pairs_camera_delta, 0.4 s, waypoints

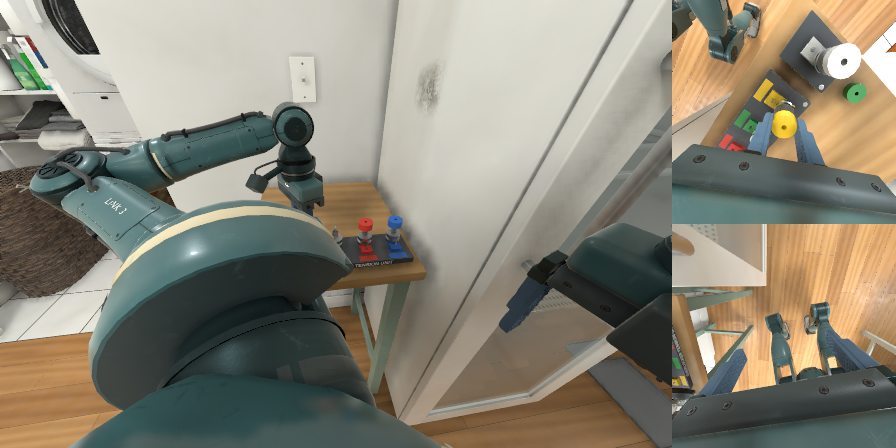R 205 129 182, 0 81 59, 43 53 -73, 110. L -71 6 490, 0 81 59, -55 -49 67, 30. Base. Head 65 36. Camera 379, 0 -81 -59

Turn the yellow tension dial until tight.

R: position x=+0 y=+0 z=+0 | L: position x=+0 y=+2 z=+1 rotation rx=-0.1 ry=-4.9 rz=-3.5 grip=+12 | base forward=+0 left=+0 turn_left=+0.0 | head pan=-0.1 tilt=+0.0
